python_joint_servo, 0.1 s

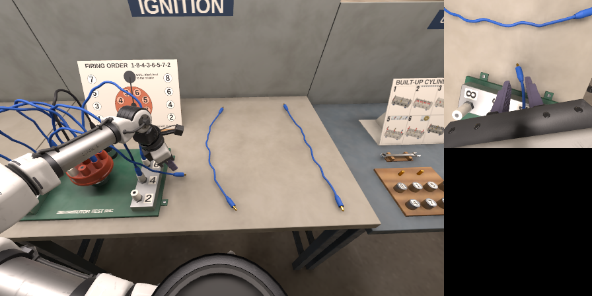R joints -81 98 98 111 -104 -67 -145, 684 158 95, 12 -23 -97, -87 -49 0, 28. Torso joints 663. Base. Head -2 47. Camera 250 -2 635, 68 -2 -73, -3 -100 0
arm.servo_j([-1.419, 1.719, 1.708, 1.936, -1.813, -1.173, -2.534])
arm.gripper.move(0.028)
torso.move(0.663)
base.move(0.000, 0.000, 0.000)
head.move(-0.029, 0.821)

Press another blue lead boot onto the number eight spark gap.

arm.servo_j([-1.410, 1.719, 1.716, 1.936, -1.805, -1.170, -2.550])
